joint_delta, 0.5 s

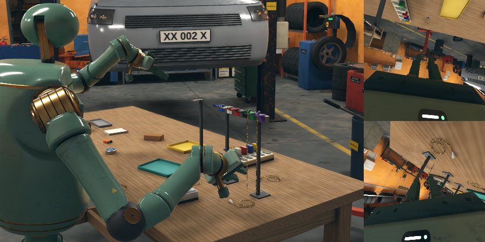R joints 28 34 -25 108 55 -55 -30, 589 -180 110, 76 46 -46, -64 42 -65, 23. L joints 76 64 -41 130 89 -118 99, 515 332 355, 81 15 -57, -19 98 -1, 20. Torso joints 334. Base. Camera -12 -1381 595, 32 92 -23, 94 -34 -2

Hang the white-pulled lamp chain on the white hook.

R736462357333809120673500 L500499500499500500500500 B500500500
